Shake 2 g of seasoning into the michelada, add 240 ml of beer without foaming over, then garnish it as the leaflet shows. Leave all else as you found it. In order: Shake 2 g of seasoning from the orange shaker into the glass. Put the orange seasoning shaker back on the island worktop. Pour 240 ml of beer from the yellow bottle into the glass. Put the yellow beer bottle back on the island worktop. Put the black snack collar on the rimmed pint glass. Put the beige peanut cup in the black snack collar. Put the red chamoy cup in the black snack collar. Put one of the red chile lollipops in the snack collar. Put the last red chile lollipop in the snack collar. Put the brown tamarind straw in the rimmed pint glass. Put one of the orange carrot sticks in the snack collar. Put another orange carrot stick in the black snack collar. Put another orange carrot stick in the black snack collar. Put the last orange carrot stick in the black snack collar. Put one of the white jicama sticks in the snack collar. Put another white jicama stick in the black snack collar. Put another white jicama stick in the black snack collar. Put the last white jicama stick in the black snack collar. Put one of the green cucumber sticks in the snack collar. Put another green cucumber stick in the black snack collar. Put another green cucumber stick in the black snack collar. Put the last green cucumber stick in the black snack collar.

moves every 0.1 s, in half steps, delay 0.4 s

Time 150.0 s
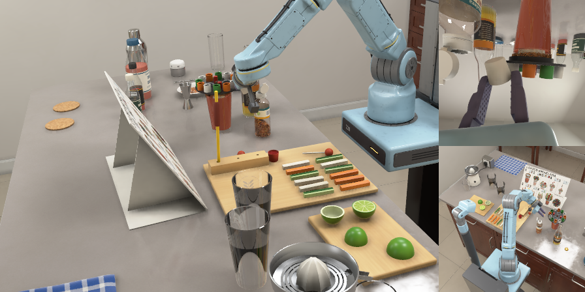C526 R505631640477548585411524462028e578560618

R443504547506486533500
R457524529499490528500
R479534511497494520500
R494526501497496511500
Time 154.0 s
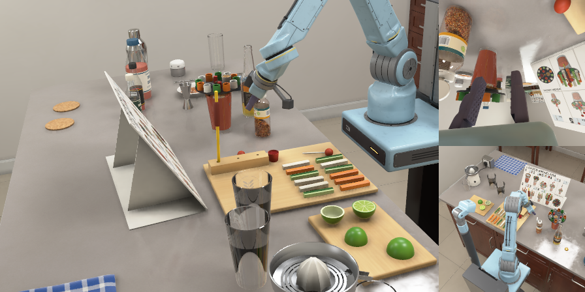C526 R514648603467591526467515407037e581553631

R528548445482478469500
R515542472487486480500
R508526489492492488500
hold
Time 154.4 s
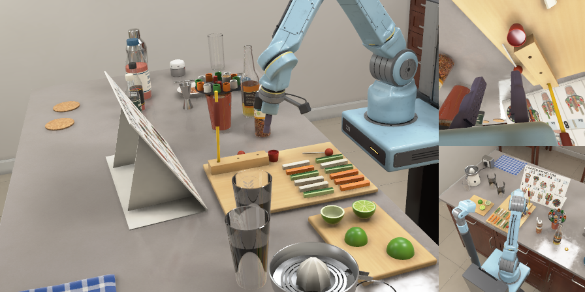C526 R523657586490599506490505401037e571559631

R500502500
hold
hold
hold
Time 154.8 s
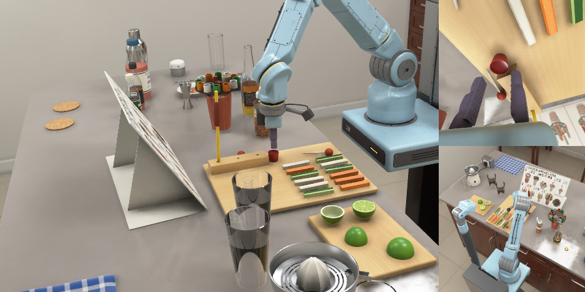C526 R525662582500600500497500400037e565562632

R500518504
R498536505502500499500
R498544505
R499538503500500500488
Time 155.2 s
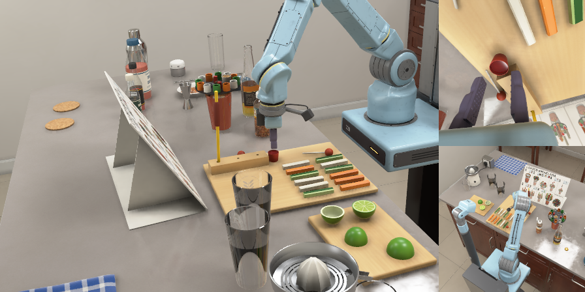C526 R525663582500600499497499400037e565563632

R500522504
R500508504
R500502504500500500492
hold
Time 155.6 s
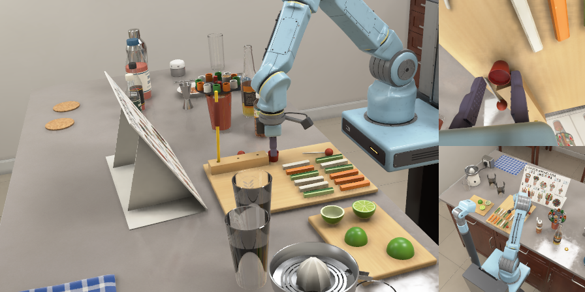C526 R524671583500600500497500400031e562566630

hold
R499480503500500500504
R497456508e512480523
R490432521497502499500
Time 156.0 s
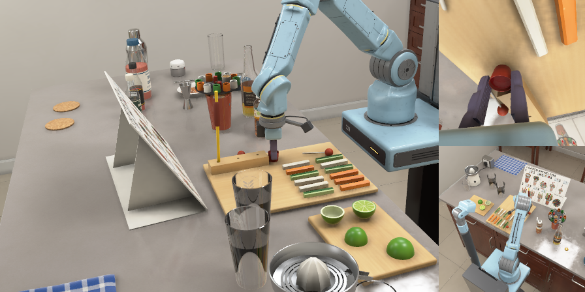C526 R525671584500600500497500400028e562566630

R477422539495502498500
R468422555495502498500
R460432566495502498500
R454440569
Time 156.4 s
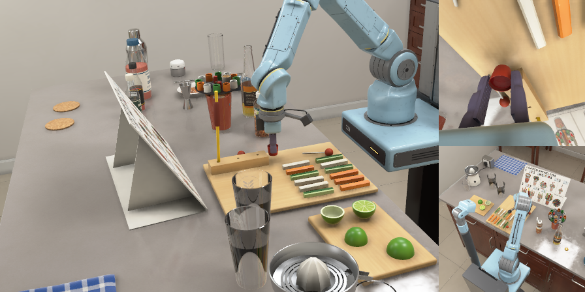C526 R524663586500600499497499400028e564562635

R450444573497502499500
R450446573497502499500
R448446574
R448450574
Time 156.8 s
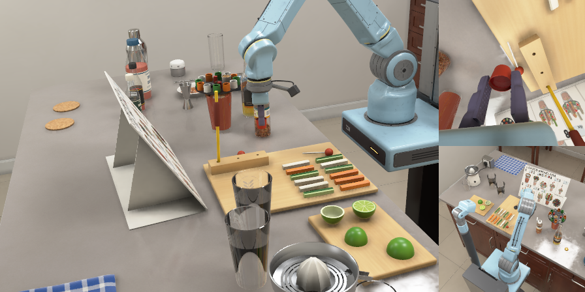C526 R516648599501600496496496400028e568556647

R447452577
R445454578
R445460578503498501500
R446470582
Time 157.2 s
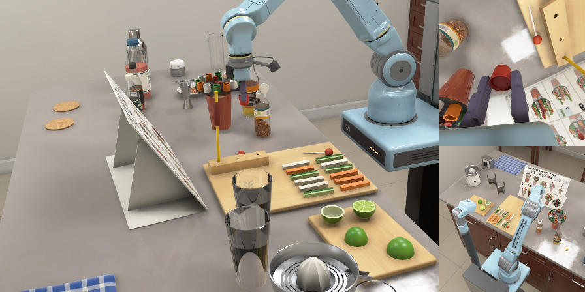C526 R503635617502600494495494400028e569555655

R445482585504498500500
R445500585505498502500e466526531
R449518576507498501500e464530530
R463528555
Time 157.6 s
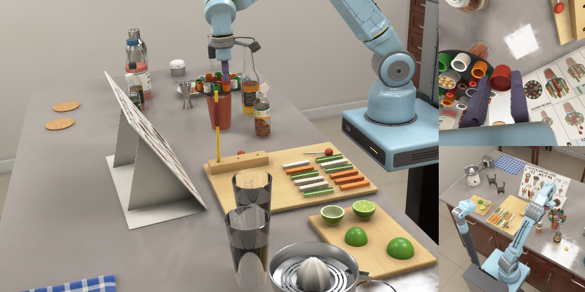C526 R493628632502600495496495400028e566556661

R478532532504500503500
R490522512
hold
hold
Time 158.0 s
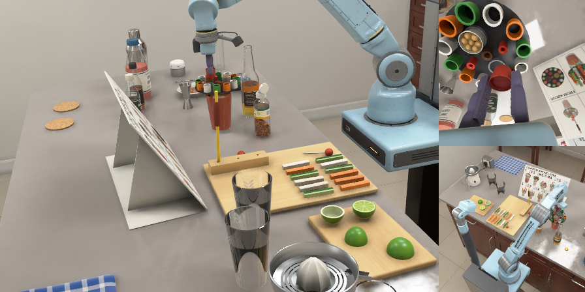C526 R482631649501600499497499400028e559562667

hold
R502502499503500501500
R504506498505500502500
R503510496
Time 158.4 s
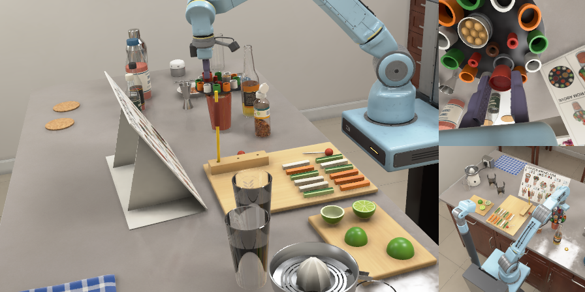C526 R482633649500600500497500400028e558563668

R501514497503500501500
R500516500
R502516499
hold
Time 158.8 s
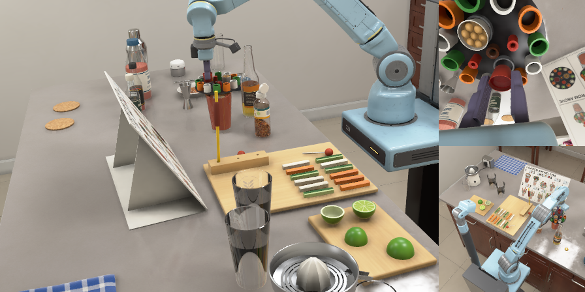C526 R482634649500600502497502400028e558563667

R500504500
hold
hold
R500500500500500500510
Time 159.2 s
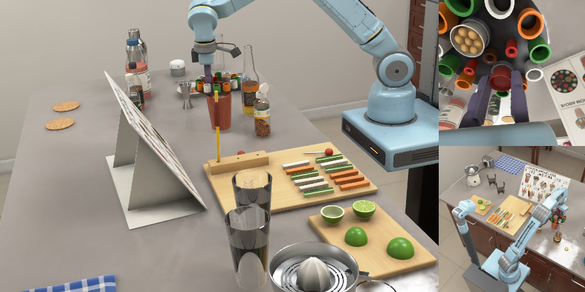C526 R482637649499600503497503400028e558563666

R500500500500500500506
hold
hold
hold
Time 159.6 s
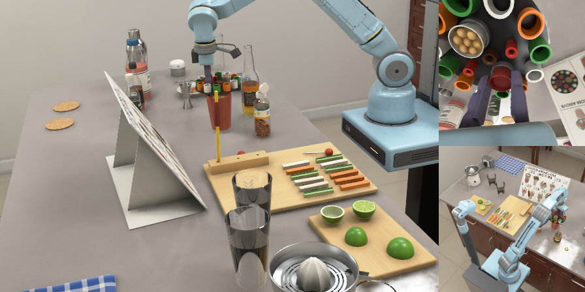C526 R482637649499600503497503400033e558563667

R501500497
R500500496
hold
hold
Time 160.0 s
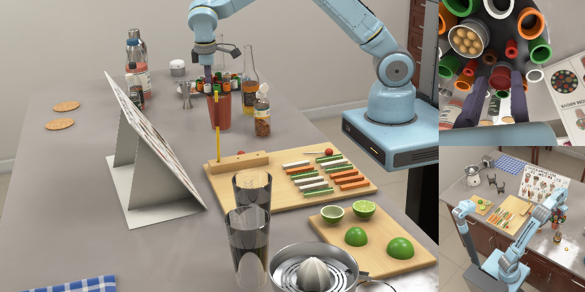C526 R482637649499600503497503400034e558563667

hold
R502478499500496500500
R508458494504490498500
R524462481510474497500
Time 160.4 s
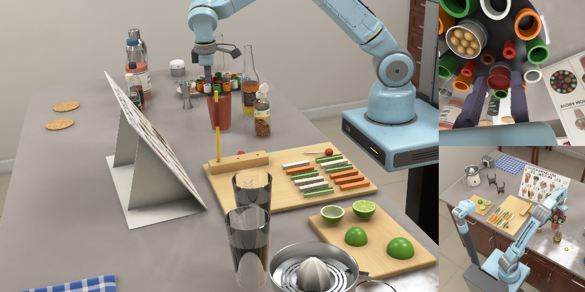C526 R482637648499600503497503400034e558563666

R540480468516458496500
R552494457518448495500
R559502454518448495497
R561510453519448497500
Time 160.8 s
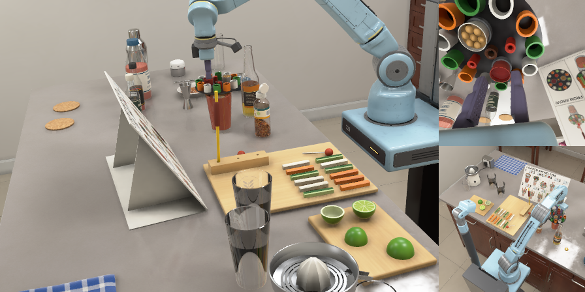C526 R485631647500600506506506400034e560561665

R563514452521448496496
R561516453521448496500
R560520455521448496497
R559524461519448497500
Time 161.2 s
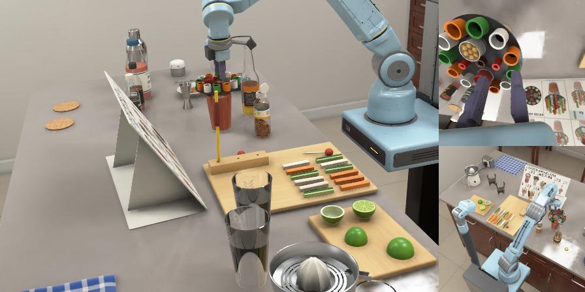C526 R497631637498598519544518412031e567555659

R557526462519448497497
R557528462521448496500e518492482
R557528462521448496497
R558528464521448496500
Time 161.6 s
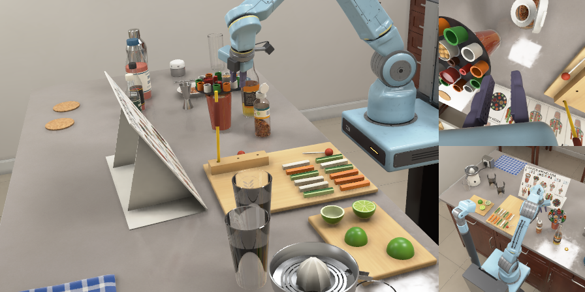C526 R509635628490594532574528439025e574552653

R559528461521448496497
R559528461521450496500
R557528462521450496500
R557528462521448496500
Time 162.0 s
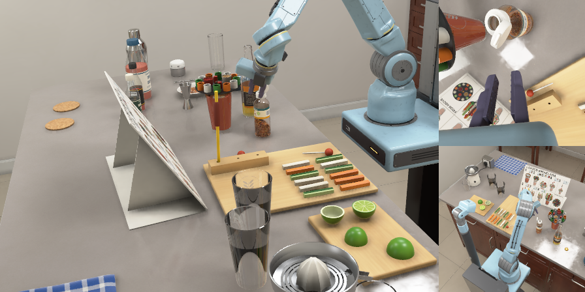C526 R522641620479589540592532477019e578550648

R557528462519448497500
R559528458521448496500
R559528458521450496497
R558530459521450496500
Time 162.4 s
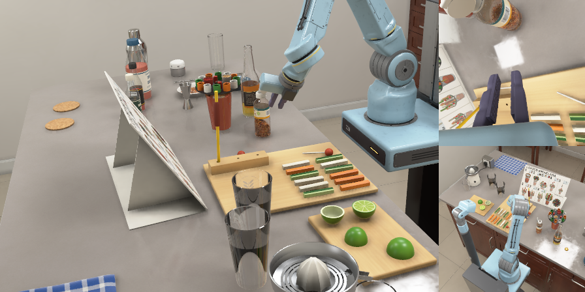C526 R534647612465583543594530519016e581550641

R559528461521448496500
R558528459521448496500
R556530460521448496500e500516457
R549532464521450496500
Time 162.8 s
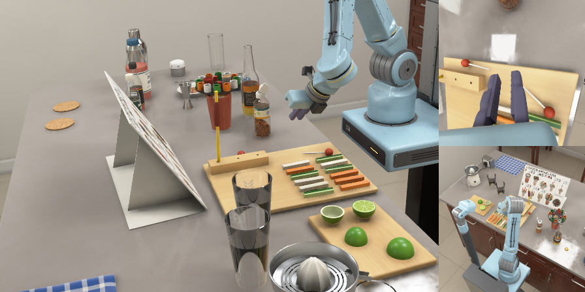C526 R546654603451578539580521557013e583551633

R540534468519452497500
R522532477514464497500
R505528488510476497500
R498516496504488498500
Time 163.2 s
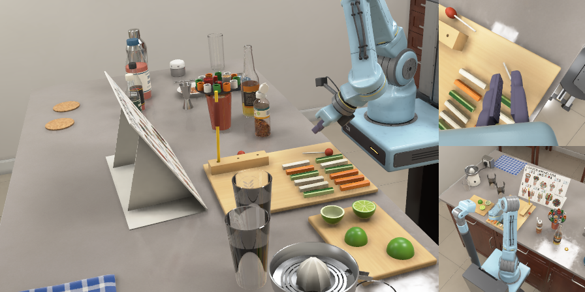C526 R558660594440574529552508585013e584555623

hold
R500500500
R497500499500500500500
hold
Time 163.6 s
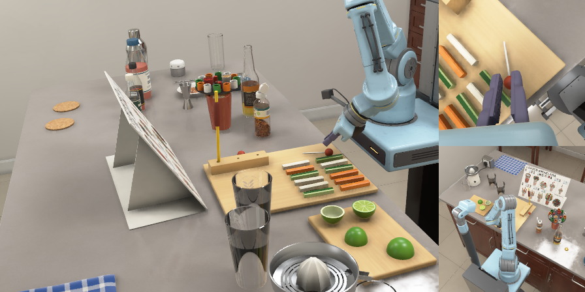C526 R560666591436573523534500594013e583558618

R500500500
R498502501
R490508503
R482516505
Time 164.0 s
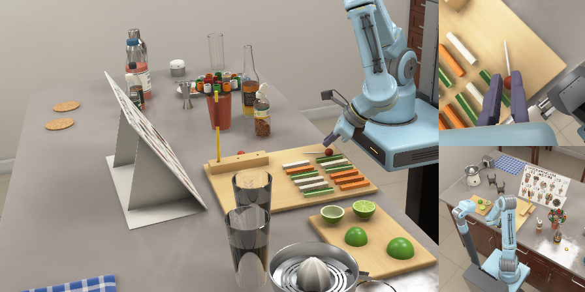C526 R560665591436573523534500594013e583558618

R479522507
R480526506
R485524506
R487520505500500500487
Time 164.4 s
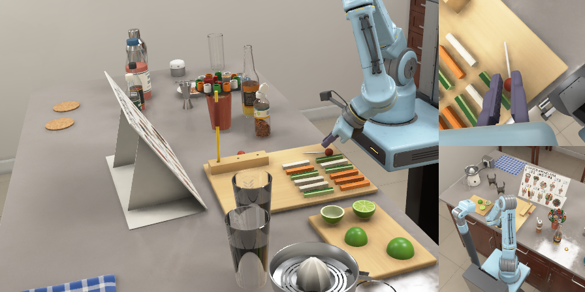C526 R558667591436573523534500594013e581559618

R492512497
R496504493
hold
R499500498
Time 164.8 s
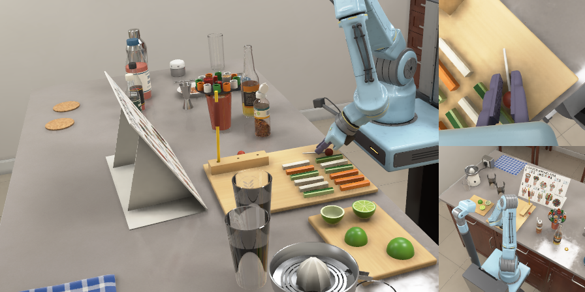C526 R554673592436573523534500594007e577562616

hold
hold
R510480497
R514456497497502499500
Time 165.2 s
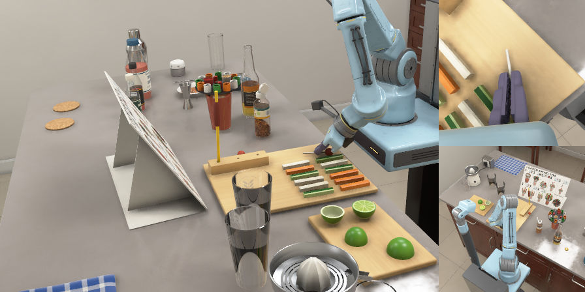C526 R554673592436573523534500594003e577563615

R500432513487510493500
R476420532478518484500
R458420549474520480500
R447426554475520482500
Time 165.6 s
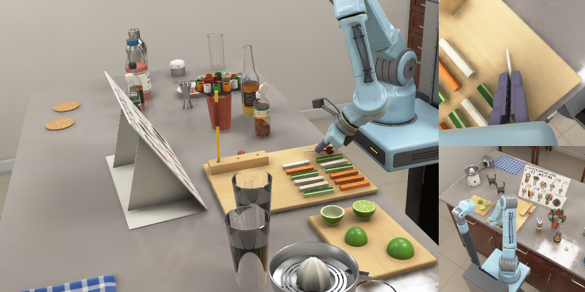C526 R556666591437574522535502594003e580560618

R440432558473522482500
R436436560472524481500
R436440560472522481500
R437444557472522481500
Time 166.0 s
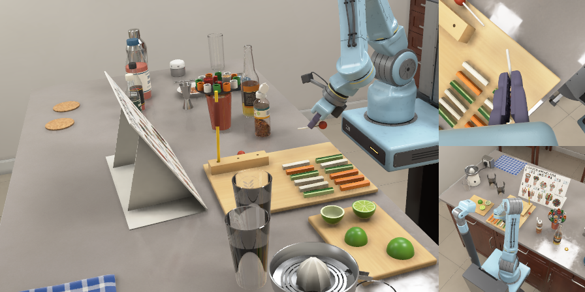C526 R548652600449584517547511587003e589546641

R434446556469524480500
R432448555469526480500
R432452560468526478500
R435456565467528474500e470512560
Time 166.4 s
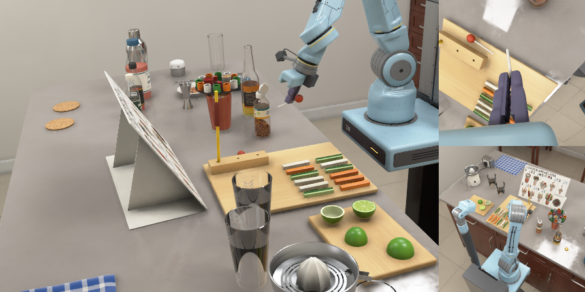C526 R533638615466594504566521572003e597541656

R438460572465528475500
R438466577464528474500
R438470577464528474500
R434476577467530474500
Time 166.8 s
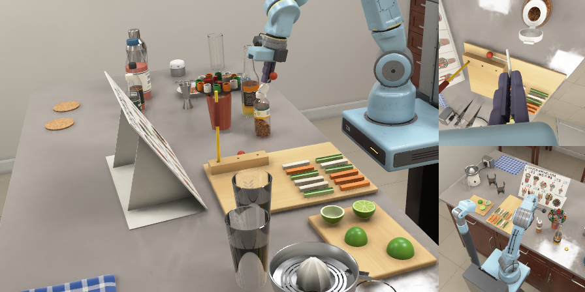C526 R521629626479597488581524554003e594542668

R431480576467530474500
R429484572465528475500
R427494572465528475500
R428506571465528475500
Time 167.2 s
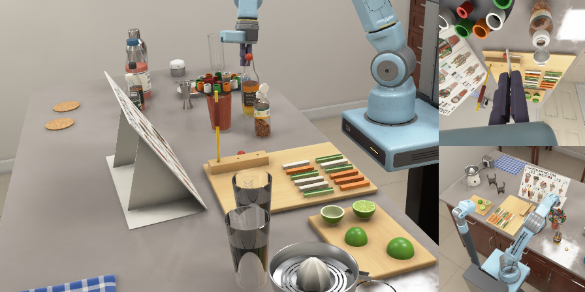C526 R507621642492594465594518529003e585548682

R445520551472522481500
R468530530482516487500
R488522511492508493500
R496510502
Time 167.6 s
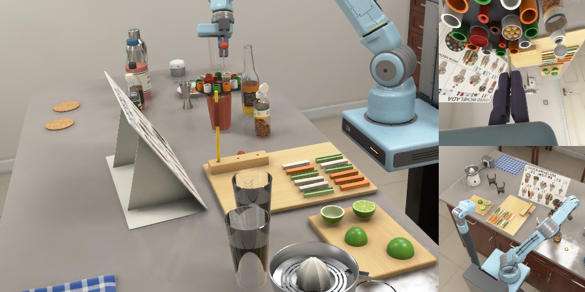C526 R490620659499581441600503503003e571560697

hold
R502500499500500500500
hold
R502508499
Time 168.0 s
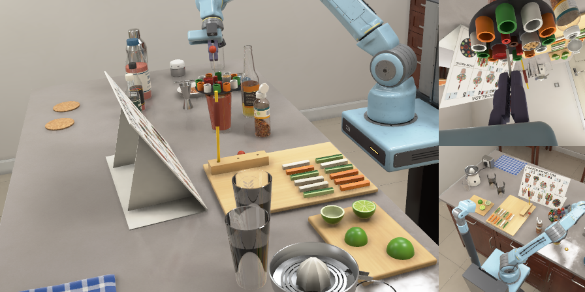C526 R488623662500577436600498497003e566566702

R503516496501500502500
R503520496
R502520499499500503500
R500524500
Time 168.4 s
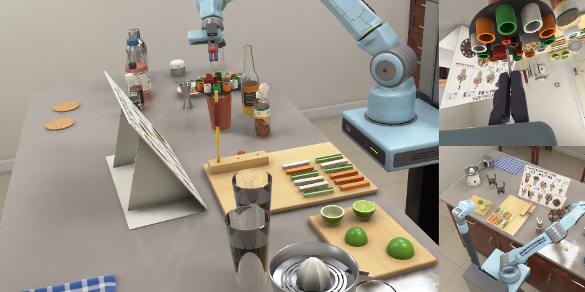C526 R488625661499577436600499497003e566566702

R500526500
R500518500
hold
hold
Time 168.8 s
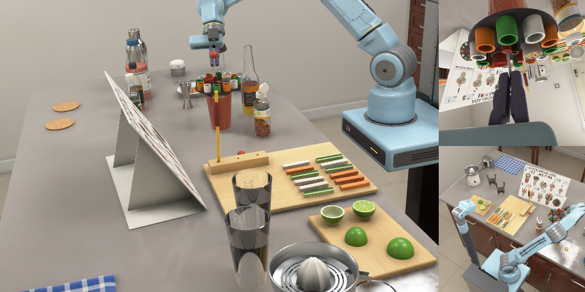C526 R488629661498577436600500497003e566567703

R500500500502500499510
R500500500502500499507
hold
hold
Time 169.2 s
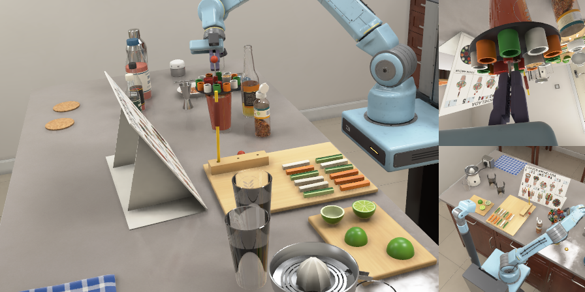C526 R488631661498577436600500497003e565567703

hold
R502500499
R504500500
hold
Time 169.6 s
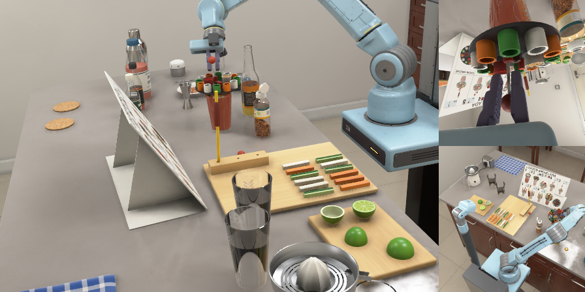C526 R488631661499577436600500497013e565567703

hold
hold
R499492507
R500484513
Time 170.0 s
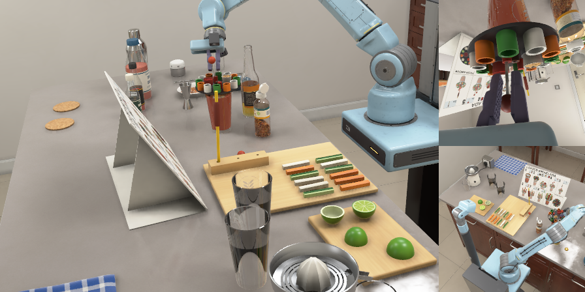C526 R489631661499577436600500497013e566567703

R500480518
R500478518
R500474518502504499500
R501468515503506496500
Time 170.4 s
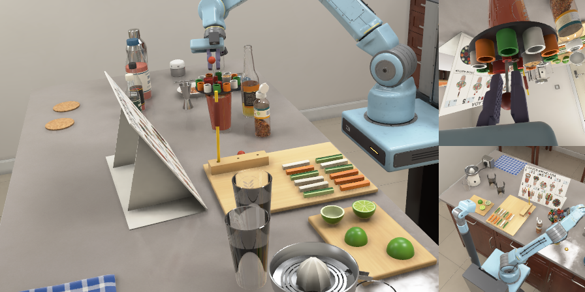C526 R489629663499577436600500497013e566567703

R502462508507510492500
R501458497510514488500
R503454476512518485500
R508456458515522481500
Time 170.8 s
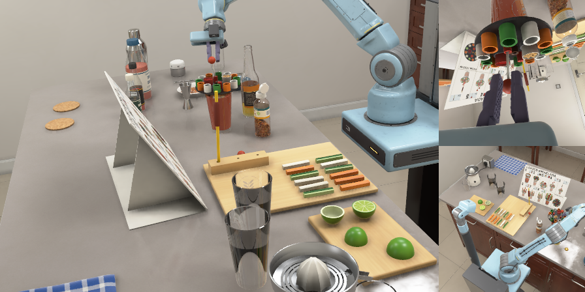C526 R489624666498578437600499495013e568565703

R512468435518526477500
R515480420520530474500
R519494409523532470500
R519504405525534469500
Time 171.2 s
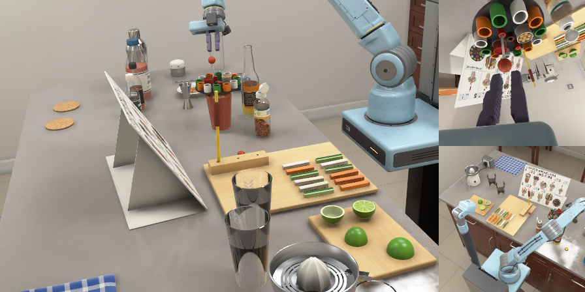C526 R490614662499583445597488481013e570560694

R519518407526536468500
R519530409526538468500
R519546409526536468500
R520556411525536469500
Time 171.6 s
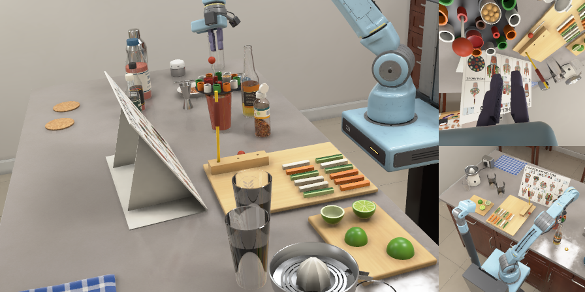C526 R493612643506591459586474455013e569556679

R516566418524534472500
R517572424522532473500
R515578429521530476500
R514580432519528477500
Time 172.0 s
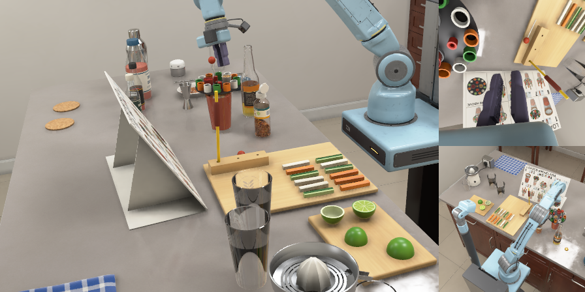C526 R498623622521595475559468426013e563559664

R514584435518526477500
R512588440516524478500
R514588448517524480500
R515586454515522481500
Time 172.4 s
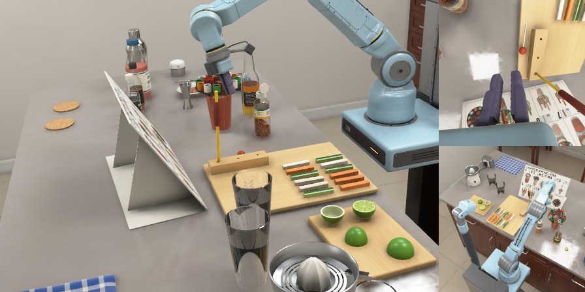C526 R501640607534593484535472411013e554567651

R514572470511516486500e474546475
R514552484507510492500e481530489
R509526495504506495500e493512495
Re498504496
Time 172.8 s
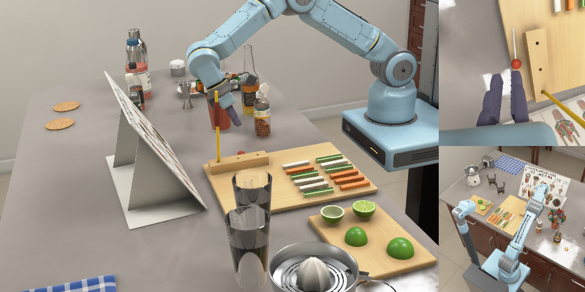C526 R504658596545588488516479404013e546580640

hold
hold
R507510496
R515522494
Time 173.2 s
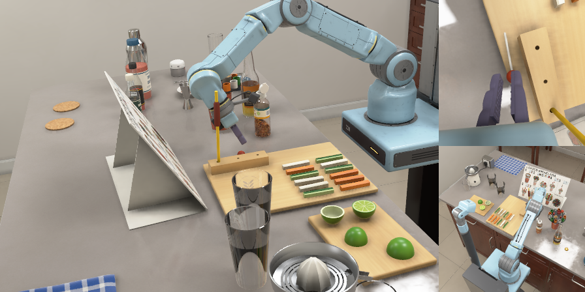C526 R505663595547587489511481402013e543584638

R517528494500498500500
R515530494
R513530495
R512526498500500500487
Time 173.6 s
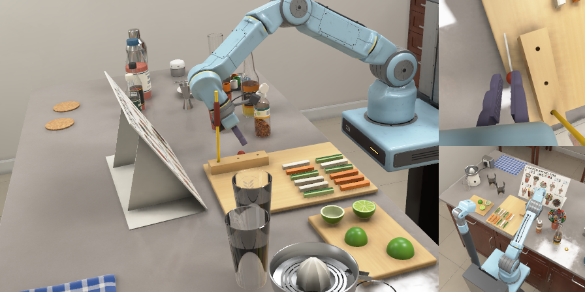C526 R507666594547587489512481403013e543584638

R505514502
R500506504
hold
hold
